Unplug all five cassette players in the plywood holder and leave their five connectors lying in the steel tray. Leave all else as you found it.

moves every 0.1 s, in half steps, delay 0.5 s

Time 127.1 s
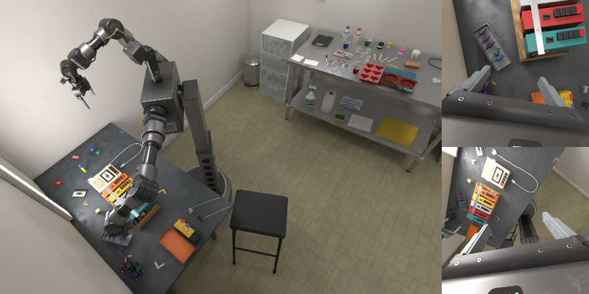C551 R289715519500600500491500600110e338640574 L332825375473590534584505553108e392724378

hold
L503498501
L499500498
hold
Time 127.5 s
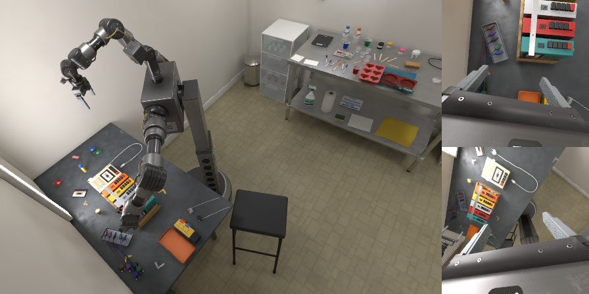C551 R289715519500600500491500600110e338640574 L343816378461588526569510572110e406706381

hold
hold
hold
hold
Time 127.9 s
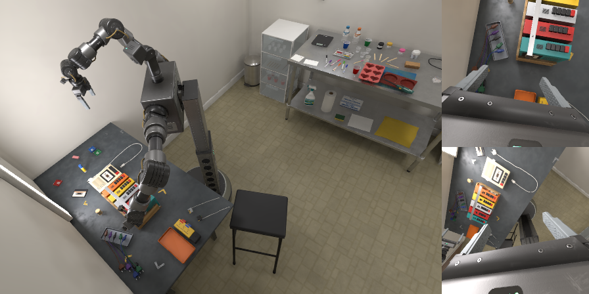C551 R289715519500600500491500600110e338640574 L346814379458588523564511576110e410702382

hold
hold
hold
hold
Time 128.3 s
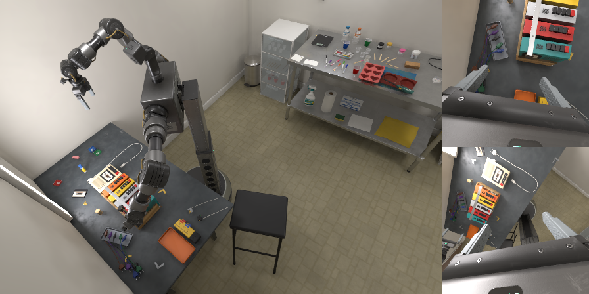C551 R289715519500600500491500600110e338640574 L346814379458588523564511576110e410702382

hold
hold
hold
hold
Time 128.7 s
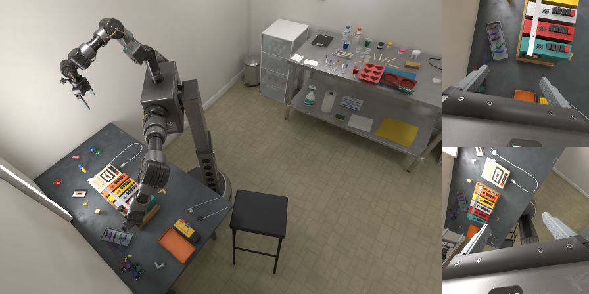C551 R289715519500600500491500600110e338640574 L346814379458588523564511576110e410702382

hold
hold
hold
hold
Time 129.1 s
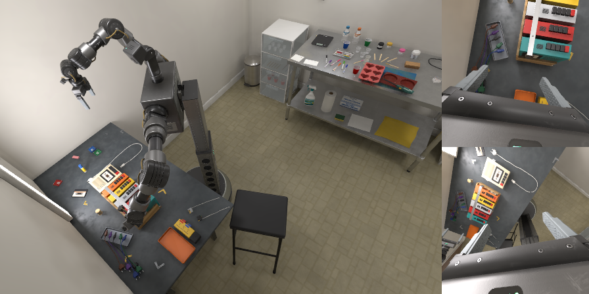C551 R289715519500600500491500600110e338640574 L346814379458588523564511576110e410702382

done
